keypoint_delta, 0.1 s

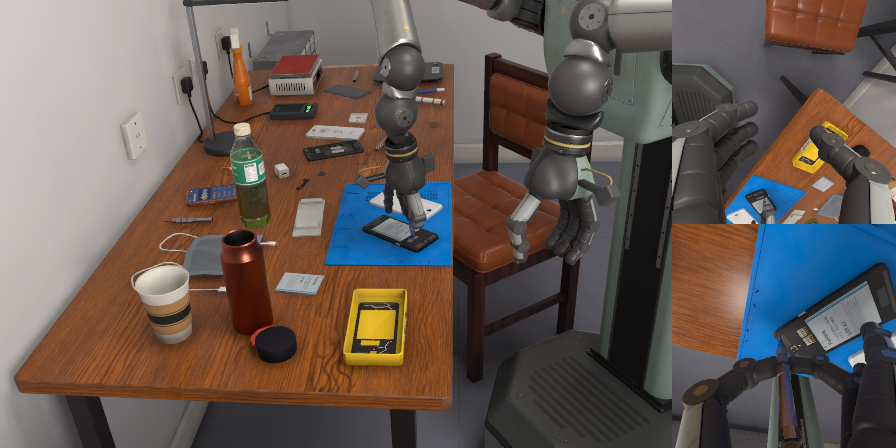R 92 704 1222, 10 99 3, -25 0 97, 5, tips 0 -13 129, 23 81 144, 0 10 131, -23 81 144. L 245 554 862, -16 98 -8, -90 -18 -40, 52, tips 0 36 145, 23 -34 146, 0 -34 146, -23 -34 146. Base. Camera 770, -4 49 87, 100 8 0

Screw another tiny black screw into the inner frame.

R501500493502499522487499502t500522483i500501500m500467469r500501500 L500500500504501502496499498t500500500i500500500m500500500r500500500 B500500500
